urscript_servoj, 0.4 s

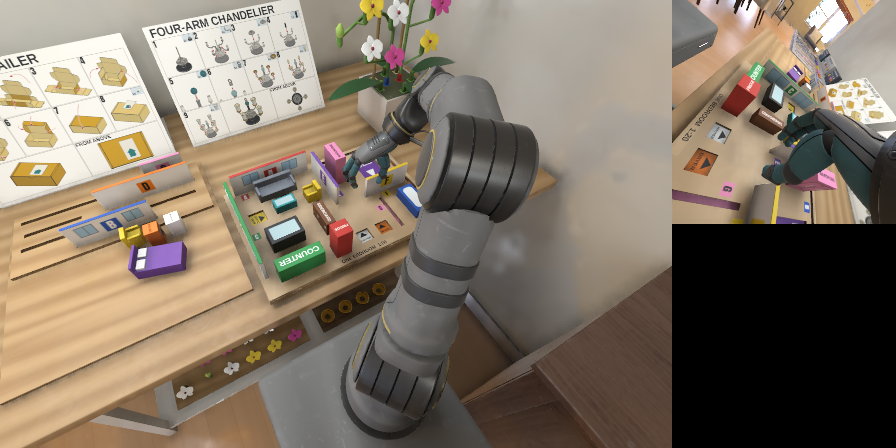R joints 54 20 16 96 30 80 -119, 399 -164 118, 1 0 -100, 32 95 1, 40, tips 13 13 104, 18 65 105, 3 66 105. Torso joints 449. Base. Camera 4 123 613, 53 -28 -80, -48 -88 0
servoj([0.9365, 0.3463, 0.2749, 1.6708, 0.5294, 1.3957, -2.0797])
rq_move(130)
set_thumb([0.013, 0.013, 0.104])
set_index([0.018, 0.065, 0.105])
set_middle([0.003, 0.066, 0.105])
set_torso([0.449])
set_base([0.000, 0.000, 0.0000])

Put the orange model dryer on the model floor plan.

servoj([0.7831, 0.1196, 0.3575, 1.9673, 0.7164, 1.0170, -1.7247])
rq_move(129)
set_base([0.000, 0.000, 0.0001])
